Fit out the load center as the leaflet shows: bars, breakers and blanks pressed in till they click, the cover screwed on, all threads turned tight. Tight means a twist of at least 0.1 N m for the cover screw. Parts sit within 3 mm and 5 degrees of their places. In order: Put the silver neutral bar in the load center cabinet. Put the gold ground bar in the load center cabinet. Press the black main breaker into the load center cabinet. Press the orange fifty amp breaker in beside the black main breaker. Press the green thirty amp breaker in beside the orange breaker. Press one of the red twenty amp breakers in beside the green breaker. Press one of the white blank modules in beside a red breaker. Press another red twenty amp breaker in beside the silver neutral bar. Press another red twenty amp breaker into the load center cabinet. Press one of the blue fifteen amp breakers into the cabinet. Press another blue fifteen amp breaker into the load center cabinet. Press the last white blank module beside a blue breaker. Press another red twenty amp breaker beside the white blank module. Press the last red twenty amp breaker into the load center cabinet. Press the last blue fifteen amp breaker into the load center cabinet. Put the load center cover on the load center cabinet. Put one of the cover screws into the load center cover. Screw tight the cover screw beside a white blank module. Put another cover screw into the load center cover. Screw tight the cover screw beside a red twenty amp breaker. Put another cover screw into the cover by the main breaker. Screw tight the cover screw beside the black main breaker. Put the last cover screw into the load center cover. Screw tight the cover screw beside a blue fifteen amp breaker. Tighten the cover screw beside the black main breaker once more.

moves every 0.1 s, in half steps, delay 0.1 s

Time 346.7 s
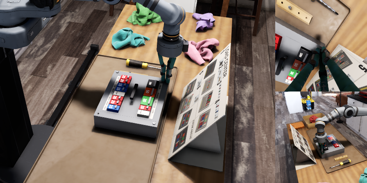C541 R538729538500600500559500581010e484640552

R500500498500618500500
R500500498500618500500e497520509
R500500498500618498500
R500500498500620498500
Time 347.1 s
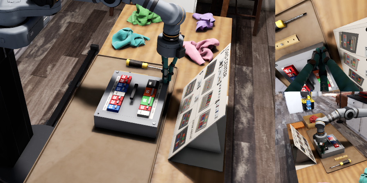C541 R538729538500600500600500494010e483644554

R500500498500620500500
R500500498500620500500e499526506
R500500498500620500500
R500500498500618500500
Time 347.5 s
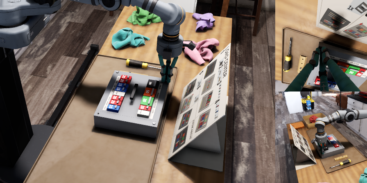C541 R539729538500600500566500425010e483648555

R500500498500618500500
R500500498500620500500
R500500498500612500500
R500500498498570500500e501520504
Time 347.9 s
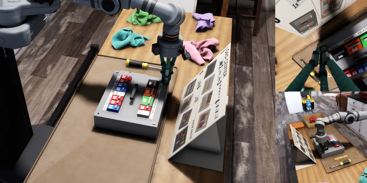C541 R539729538500600500474500403010e483653556

R500500498498526500500
hold
hold
R500500498500450500506
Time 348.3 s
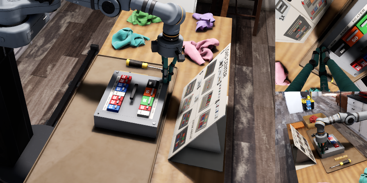C541 R539729538500600500463500407010e483655556

R500500498500400500500
R500500500500380500500
R500500500500378500500
R500500500500380500500
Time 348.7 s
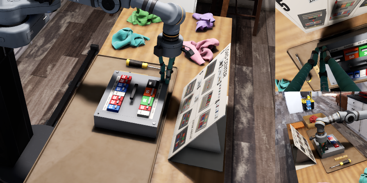C541 R538729537500600500543500410016e483649556

R500500500500382500500
R502500502500378500500e498482498
R502500502500380500500
R500500502500380500500
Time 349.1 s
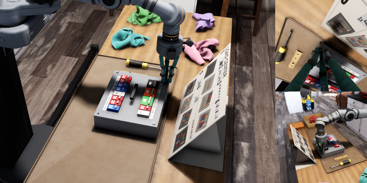C541 R539729537500600500594500466016e483646555

R500500500500380500500
R500500498500380500500
R500500500500380502500
R500500500500382502500
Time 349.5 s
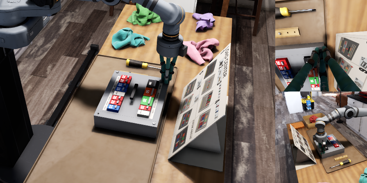C541 R539729537500600500579500561016e484641553

R500500500500380500500
R500500498500380500500
R500500500500382500500e501494494
R500500500500380500500
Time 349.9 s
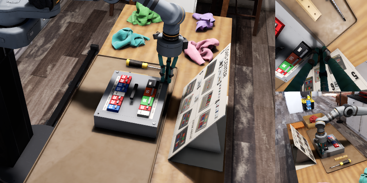C541 R538729537500600499512501599016e484638551

R500500502500382500500
R500500500500380502500
R500500498500380502500
R500500500500382500500
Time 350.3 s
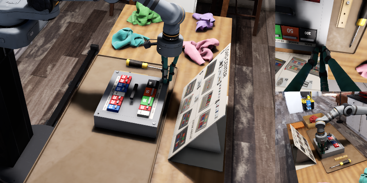C541 R539729537500600500423500564016e484637549

R500500502500380500500
R500500500500380500500
R500502498500380500500
R500502500500382500500
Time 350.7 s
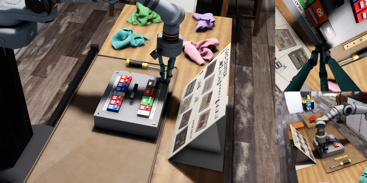C541 R539729538500600500400500491016e483637548

R500502498500388500500
R502502498500430500500
R502502498500476500500
hold
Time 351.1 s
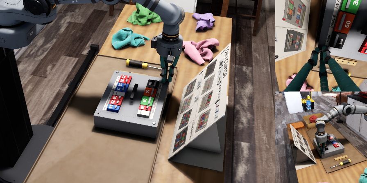C541 R538729538500600500426500432016e483637546

hold
R502500500500500500484
hold
hold
hold
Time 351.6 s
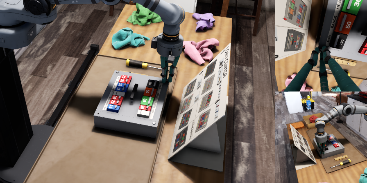C541 R539729537500600500427500432016e483637546

hold
hold
hold
hold
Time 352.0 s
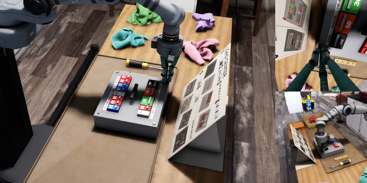C541 R538729538500600500426500432010e483637546

hold
hold
R502500500500508500500
R502500500500550500500
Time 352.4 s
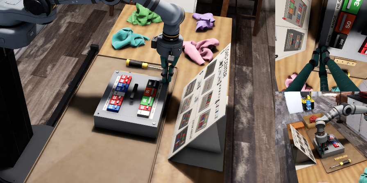C541 R538729538500600500426500432009e483637546

R502500500500594500500
R502500500500616500500
R502500500500620500500
R502500500500622500500
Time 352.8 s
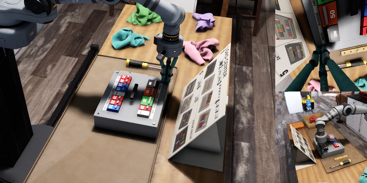C541 R538729538500600500400500495009e484637547

R502500500500622498500
R502500500500620498500
R502500500500620500500e502508516
R502500500500620500500
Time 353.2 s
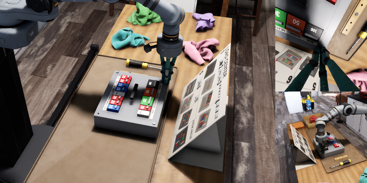C541 R538729538500600500426500567009e484637549

R502500500500620500500
R502500500500618498500
R502500500500618498500
R502500500500620500500
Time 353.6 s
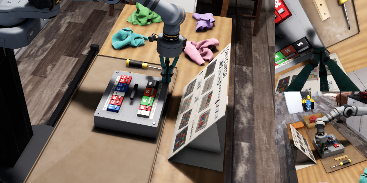C541 R538729538500600500506500600009e484639551

R502500500500616500500
R502498500500588498500
R500500500500556498500
R500500500500542498500
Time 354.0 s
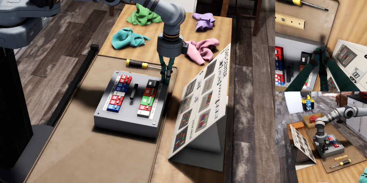C541 R538729538500600500579500561009e484641553

R500500500500538500500
R500500500500496500500
hold
hold
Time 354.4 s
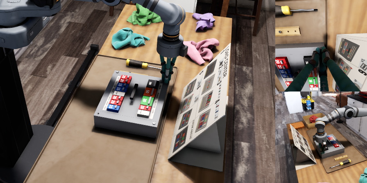C541 R538729538500600500585500553009e484641553

hold
hold
R500500500500548500500
R500500500500598500500
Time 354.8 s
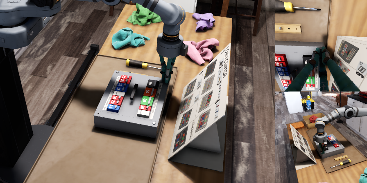C541 R539729538500600500591500542009e484642553

R500500500500616500500
R500500500500616500500
R498500500500618500500
R500500500500618500500e495522509
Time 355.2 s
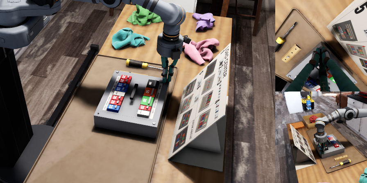C541 R538729538500600500595500468009e483644554

R500500500500618500500
R500500500500612500511
R500500500500568500500
hold
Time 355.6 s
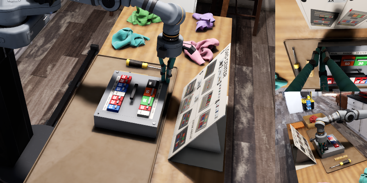C541 R539729538500600501539500408015e483649555

R500500500
hold
hold
R500498500
hold
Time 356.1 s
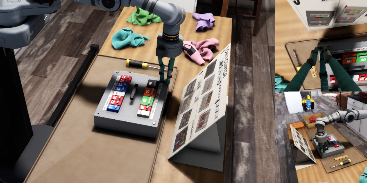C541 R538729538500600500538500408020e483649555

hold
hold
R500500500
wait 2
R500488500
R498478500
R489476508
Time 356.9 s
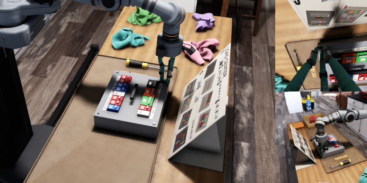C541 R539727538500600500538500408020e483647556

R482482513500496500500
R482488515500478500500
R482494513498458502500
R474498518498440502500e480480527
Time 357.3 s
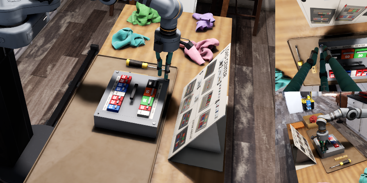C541 R536724540500600500544500410020e480643559

R463500526500426500500
R455500535500420500500
R451498536500418500500
R450500534500418502500
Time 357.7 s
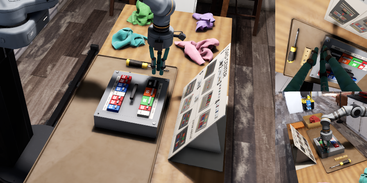C541 R527724546501600500587500451020e472634567

R452500531498420502500
R453500535498420502500
R453500535500420502500
R458502531500418502500
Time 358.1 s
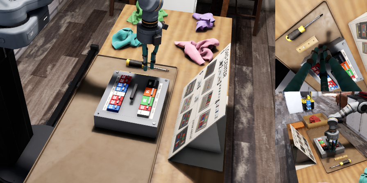C541 R516724553500600500599500510020e465626574

R463504524500420502500e473480520
R469506521500422502500e476486518
R475506520500424502500
R480506515500432500500
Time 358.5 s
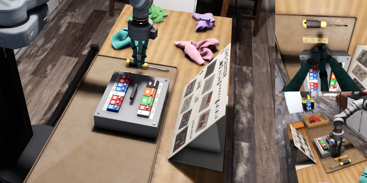C541 R509725558500600500581500559020e460623577

R484508513500446500500
R474518518500468502500
R467528523500488502500
R471538521
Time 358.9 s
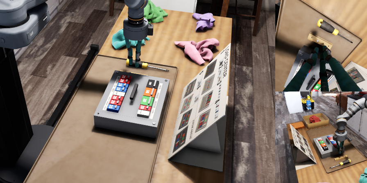C541 R504727562500600500551500586020e458621579

R482540515
R491534505
R496522501
R500510500
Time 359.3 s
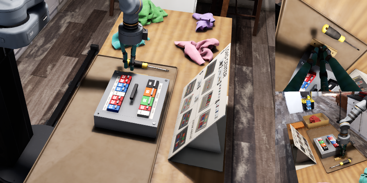C541 R500735565500600500550500586020e457623580

hold
hold
hold
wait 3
R500508500
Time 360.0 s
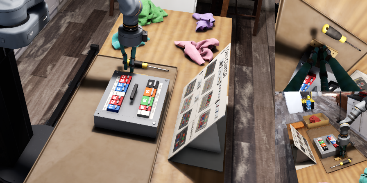C541 R500736565500600500550500586020e458624580

R500516500
R500522500
R502524500
R500520500
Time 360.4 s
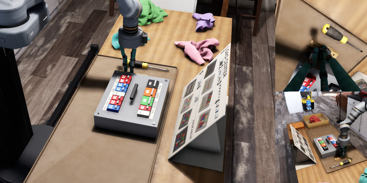C541 R500740565500600500550500586020e459627580

R500512498
hold
R500502500
R500500500500498500487
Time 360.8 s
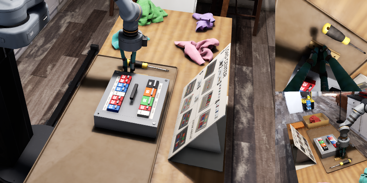C541 R500742565500600500550500586020e459628579

hold
R500500500
hold
hold
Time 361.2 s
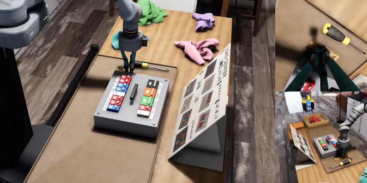C541 R500742565500600500550500587010e459628579

hold
R500500500500500500496
hold
hold
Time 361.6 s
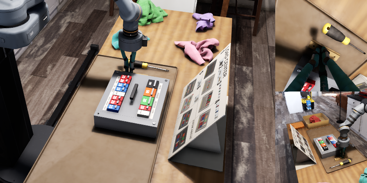C541 R500742565500600500550500587010e459628579

hold
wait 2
R500488500
R500470498
R497446492
